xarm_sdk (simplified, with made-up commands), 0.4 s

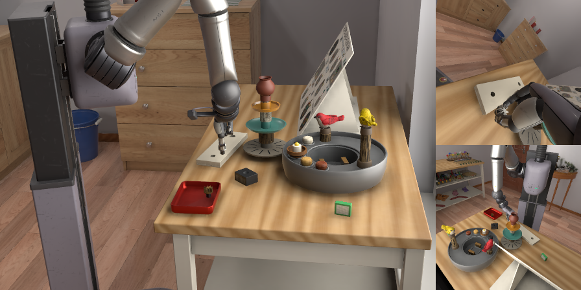R 332 -87 64, 0 0 -100, 13 99 0, 10, tips 13 24 105, 13 55 105, 5 38 54, -8 35 49. Base. Camera 111 -1516 672, 13 91 -39, 99 -16 -5
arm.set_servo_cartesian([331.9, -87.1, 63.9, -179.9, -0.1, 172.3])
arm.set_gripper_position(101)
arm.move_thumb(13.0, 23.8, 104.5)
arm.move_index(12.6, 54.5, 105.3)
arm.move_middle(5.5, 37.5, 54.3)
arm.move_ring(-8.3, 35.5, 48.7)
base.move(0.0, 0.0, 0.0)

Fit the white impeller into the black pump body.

arm.set_servo_cartesian([368.9, -173.1, 71.9, -179.0, -1.2, 176.5])
arm.set_gripper_position(0)
arm.move_thumb(13.6, 29.2, 103.4)
arm.move_index(13.1, 49.5, 104.2)
arm.move_middle(5.4, 37.7, 54.0)
arm.move_ring(-8.3, 34.8, 48.4)
base.move(-0.2, 0.0, 0.0)
